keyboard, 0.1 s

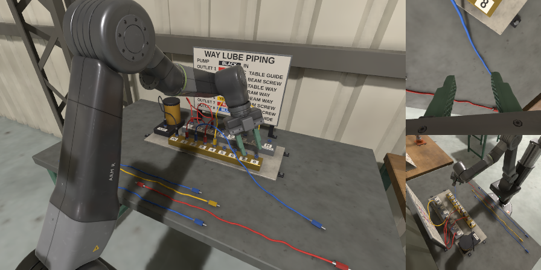R 155 402 559, 31 92 -21, 93 -26 25, 44. Base. Camera 1356, 0 53 85, 100 0 0

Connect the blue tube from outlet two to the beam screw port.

> d13 f2 s12 k4 q2 l1
